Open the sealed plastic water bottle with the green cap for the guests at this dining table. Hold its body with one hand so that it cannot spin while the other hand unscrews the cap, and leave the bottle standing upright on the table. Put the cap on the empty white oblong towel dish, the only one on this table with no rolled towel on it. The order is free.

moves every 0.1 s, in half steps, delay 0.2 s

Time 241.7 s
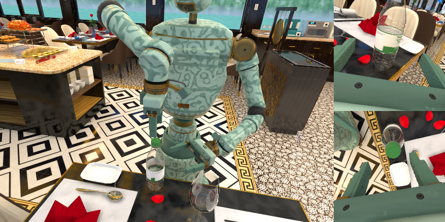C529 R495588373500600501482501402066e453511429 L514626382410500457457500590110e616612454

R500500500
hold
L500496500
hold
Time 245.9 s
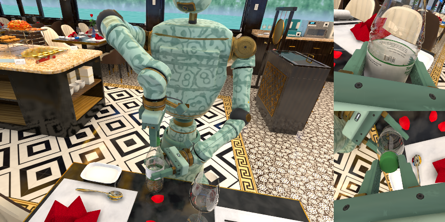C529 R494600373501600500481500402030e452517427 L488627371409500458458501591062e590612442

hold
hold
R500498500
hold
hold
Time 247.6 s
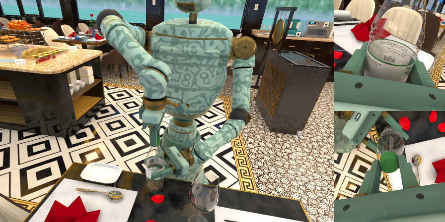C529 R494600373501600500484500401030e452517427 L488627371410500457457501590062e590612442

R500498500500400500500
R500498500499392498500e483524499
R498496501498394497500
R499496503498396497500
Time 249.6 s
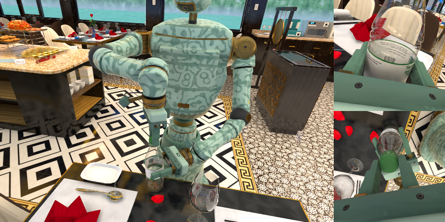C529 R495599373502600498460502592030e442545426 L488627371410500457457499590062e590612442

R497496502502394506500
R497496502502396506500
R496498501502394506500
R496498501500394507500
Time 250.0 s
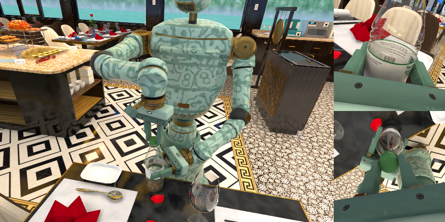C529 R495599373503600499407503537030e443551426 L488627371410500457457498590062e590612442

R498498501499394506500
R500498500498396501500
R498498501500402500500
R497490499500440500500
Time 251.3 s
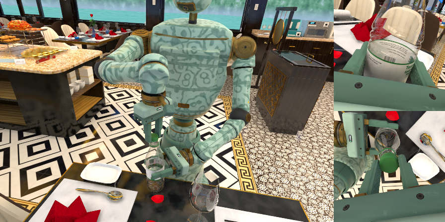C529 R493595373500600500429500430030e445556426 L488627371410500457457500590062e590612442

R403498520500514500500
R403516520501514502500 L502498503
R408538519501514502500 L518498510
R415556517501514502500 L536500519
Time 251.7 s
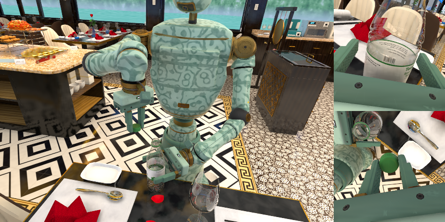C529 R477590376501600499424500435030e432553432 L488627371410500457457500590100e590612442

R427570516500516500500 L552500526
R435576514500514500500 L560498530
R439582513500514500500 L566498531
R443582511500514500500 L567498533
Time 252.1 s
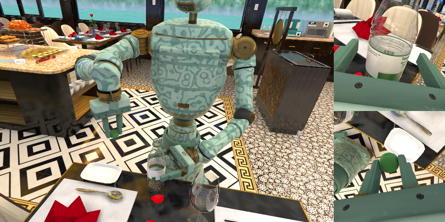C529 R460601380501600500418500443030e421560441 L495627374410500457457500590100e597613445

R445582512498514501500 L567500533
R452582510498514501500 L563500531
R462574508498512501500 L553498527
R473562506500510500500 L543498522
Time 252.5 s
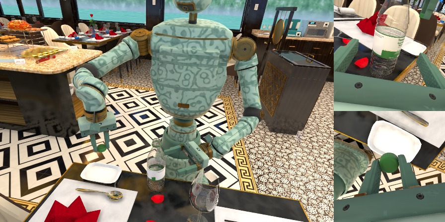C529 R447619382501600500412501452030e417571449 L510627381410500457457500590100e611613452

R488536503 L525500513
R498510501 L508500505
hold
hold
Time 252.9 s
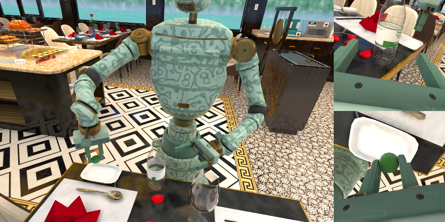C529 R441633384501600500409501459030e417577453 L519627385410500457457500590100e619612458

hold
hold
hold
L503500501
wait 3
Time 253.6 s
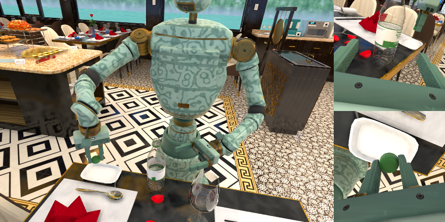C529 R441633384501600500409501458030e417577453 L519627385410500457457500590100e619612459

R506518501
R512538500
R514550500
R514554500498500501500
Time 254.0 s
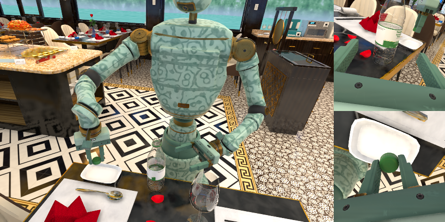C529 R442635384501600500409501458030e417577453 L519627385410500457457500590100e619612459

R510550501
R506540501
R503528501
R500520500
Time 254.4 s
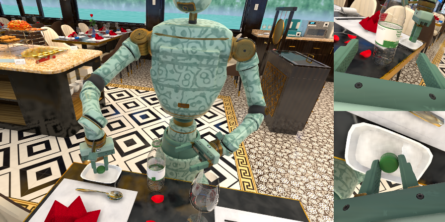C529 R444646384500600500409500458030e421582453 L519627385410500457457500590100e619612459

hold
hold
R501498502
hold
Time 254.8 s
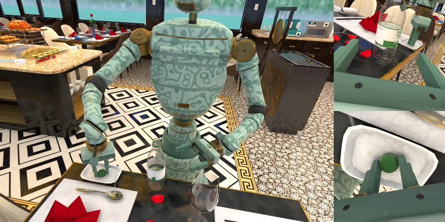C529 R444650383500600500409500458030e422584453 L519627385410500457457500590100e619612459

R500500500500500500516
hold
hold
R501498502
R501496502
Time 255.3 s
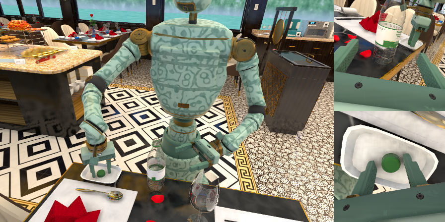C529 R444650383500600500409500458046e423584453 L519627385410500457457500590100e619612459

R499482503
R500462500
R500436500
R501418502
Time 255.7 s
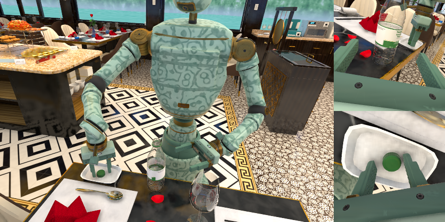C529 R445648384500600500409500458046e422584453 L519627385410500457457500590100e619612459

R501412502
R499418503
R501434502
R501454502
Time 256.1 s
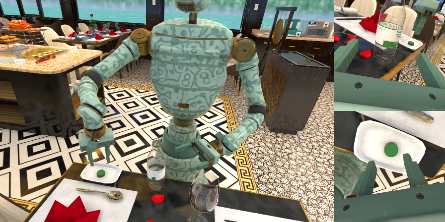C529 R445633384500600499409500458046e418577453 L519627385410500457457500590100e619612459

R500476500
hold
hold
R501500502
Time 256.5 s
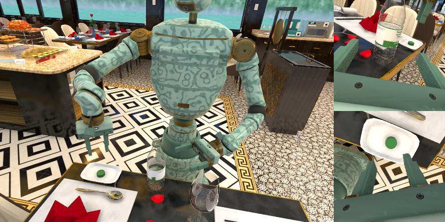C529 R445622384500600499409500458046e416572451 L519627385410500457457500590100e619612459

hold
hold
hold
hold
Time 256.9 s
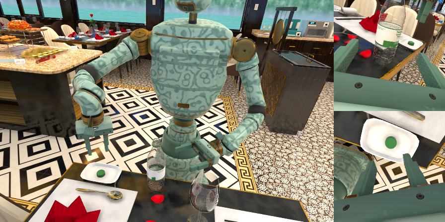C529 R445622384500600500409500458046e416572451 L519627385410500457457500590100e619612459

hold
hold
hold
hold
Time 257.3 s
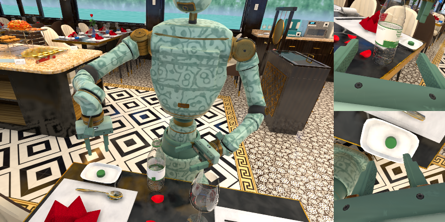C529 R445622384500600500409500459046e416572451 L519627385410500457457500590100e619612459

done
